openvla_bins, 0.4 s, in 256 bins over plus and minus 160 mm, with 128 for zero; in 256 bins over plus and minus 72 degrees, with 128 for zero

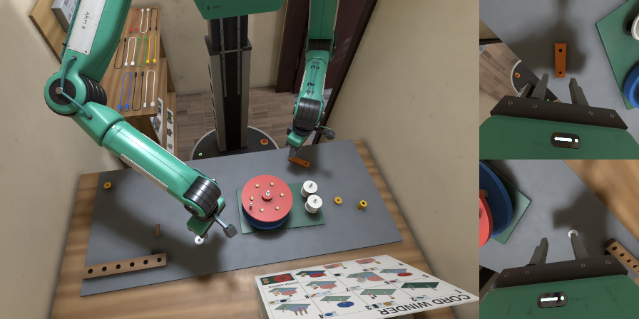R -88 201 779, 0 55 83, -53 70 -47, 47. L 207 -33 967, 0 56 83, -60 66 -44, 44. Base. Camera 851, 0 -56 -83

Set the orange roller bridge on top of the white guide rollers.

100 155 147 128 125 124 108 142 143 131 128 120 115 101 128 128 128
